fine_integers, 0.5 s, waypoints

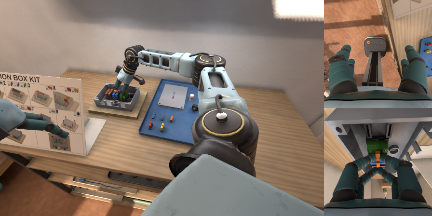R 581 -466 87, 45 18 -87, -33 94 2, 4, tips 18 -10 130, 19 10 130, -19 4 130, -19 -7 130. L 409 -53 266, 0 0 -100, 0 -100 0, 112, tips 19 66 131, 19 -66 131, -19 -66 131, -19 66 131. Base. Head -59 45. Camera 96 -72 543, 36 -60 -71, -86 -51 0
58092,-46611,8712,-4360,26057,1404,366,1827,-993,13043,1857,993,13021,-1857,438,13025,-1857,-655,13047,40870,-5295,26571,-31398,-3,31,11170,1856,6611,13104,1857,-6606,13105,-1857,-6606,13105,-1857,6614,13101,0,0,0,-10308,7864

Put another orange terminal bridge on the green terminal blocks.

58065,-46623,8718,-4363,26050,1401,1320,1815,-1530,13049,1857,1394,13021,-1857,1368,13034,-1857,-1441,13055,40866,-5307,26568,-31405,-4,29,11170,1856,6611,13104,1857,-6606,13105,-1857,-6606,13105,-1857,6614,13101,2,13,-1,-10306,7864
